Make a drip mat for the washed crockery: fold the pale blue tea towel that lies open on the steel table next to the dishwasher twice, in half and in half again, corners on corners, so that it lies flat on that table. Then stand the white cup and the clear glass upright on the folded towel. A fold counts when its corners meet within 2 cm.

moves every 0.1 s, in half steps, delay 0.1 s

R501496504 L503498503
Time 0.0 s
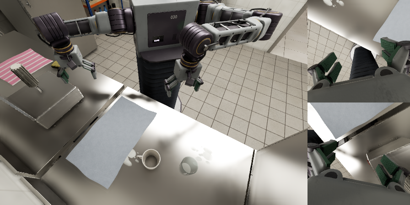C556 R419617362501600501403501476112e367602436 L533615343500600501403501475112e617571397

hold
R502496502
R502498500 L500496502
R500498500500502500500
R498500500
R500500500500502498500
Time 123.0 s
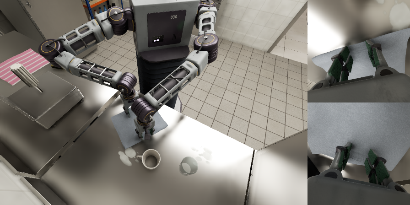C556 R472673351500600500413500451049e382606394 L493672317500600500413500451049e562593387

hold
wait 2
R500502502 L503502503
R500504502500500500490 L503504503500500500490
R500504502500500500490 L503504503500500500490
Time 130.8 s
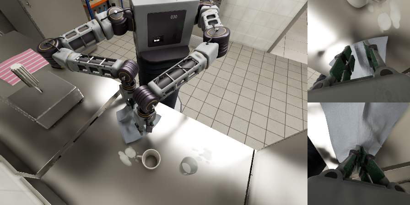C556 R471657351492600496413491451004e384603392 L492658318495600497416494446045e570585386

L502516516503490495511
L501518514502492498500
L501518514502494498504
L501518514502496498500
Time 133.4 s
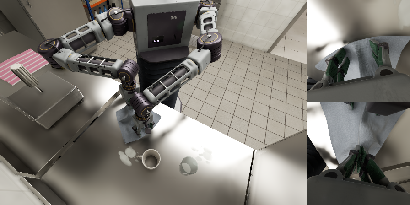C556 R472657351492600496413491451004e384604392 L491673323500600500422500438069e566591387

L502498502
hold
hold
hold
L502502502
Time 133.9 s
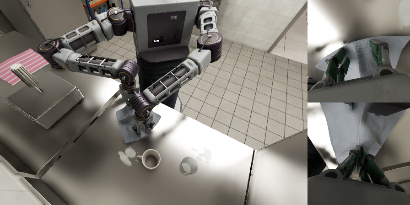C556 R471657351492600496413491451004e384604392 L491673323500600500422500438068e566591387

L502506502500500500490
hold
L503504503500500500490
L501504504500500500490
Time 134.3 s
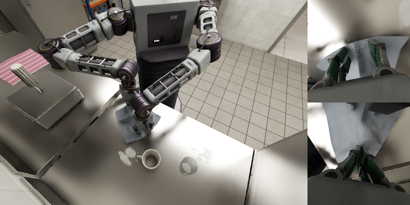C556 R471657351492600496413491451004e384604392 L491672323500600500422500438060e565591387

L501504504500500500490
hold
L503506503498500500496
hold
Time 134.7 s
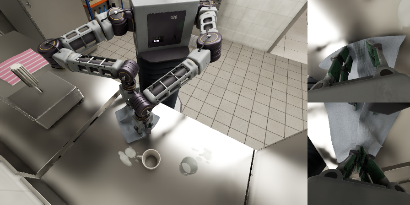C556 R471657351492600496413491451004e384604392 L491672322500600500422500438049e565591387

L503508503500500500490
hold
L501508504
L501508504500500500497
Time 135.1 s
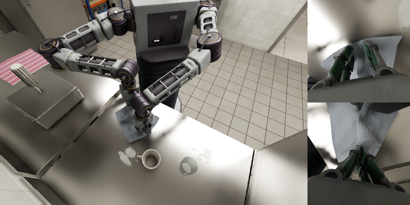C556 R471657351492600496413491451004e384604392 L491672322500600500422500438039e566591387

L501508504500500500490
hold
L501508504500500500495
hold
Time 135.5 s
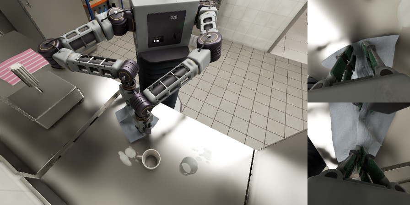C556 R471657351492600496413491451004e384604392 L491672322500600500422500437030e565591387

L501508504500502500490
hold
L501508506498500500495
hold
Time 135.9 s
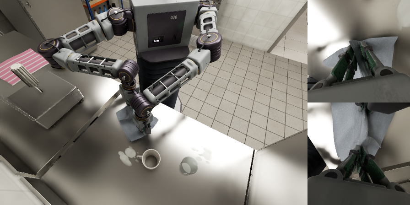C556 R471657351492600496413491451004e384604392 L491672322500600500422500438020e565591387

L503508503500500500491
hold
L501506504500500500496
hold
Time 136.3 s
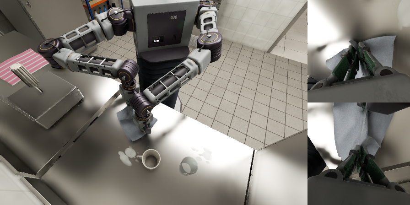C556 R471657351492600496413491451004e384604392 L491672322500600500422500438010e566591387

L503506503500500500495
L503506503500500500495
hold
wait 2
L503506503500500500490
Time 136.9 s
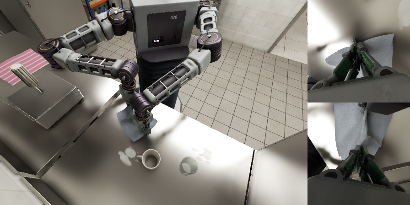C556 R471657351492600496413491451004e384604392 L491672323500600500422500438005e566591387

hold
hold
L502502502
R500496502 L502498502
R500494502 L500490502
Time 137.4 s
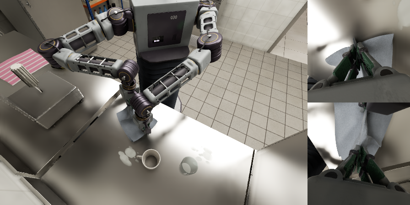C556 R472657351492600496413491451004e384604392 L491672323500600500422500438004e566591387

R500492502 L502480500498502500500
R500488502498500502500 L502468500497504503500
R501484504497500505500 L502462498497504507500
R501482504 L499458496497506507500
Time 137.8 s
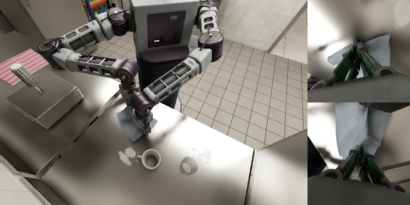C556 R471656351491600495413490451004e384604391 L491669322499600499421499439004e567590387

R500482502499500504500 L499458496495506507500
R498480500497500505500 L499458496494506510500
R498476500495500507500 L497456497494506510500
R496470499494500510500 L493454495492506512500
